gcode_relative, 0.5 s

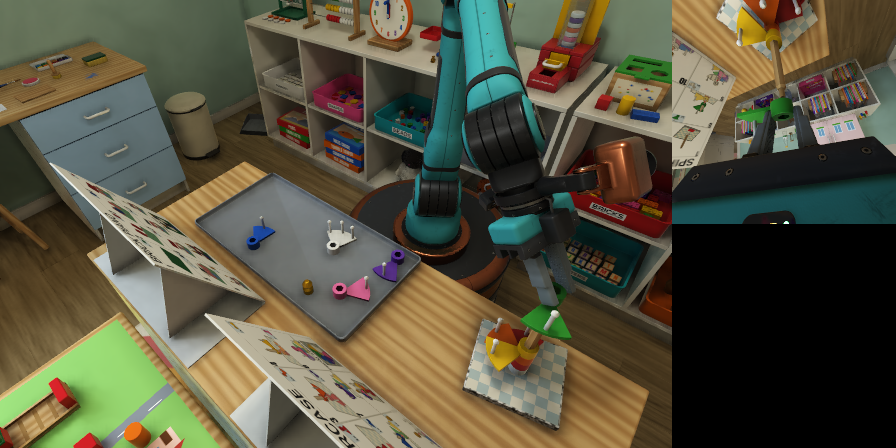R 698 -5 238, 54 34 -77, -53 85 0, 26. Camera 1015 -282 688, -72 -3 -69, 1 100 -6

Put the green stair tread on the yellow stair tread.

G91 G1 X0.3 Y0.8 Z-6.0 A0.0 B0.0 C0.0 S0.0
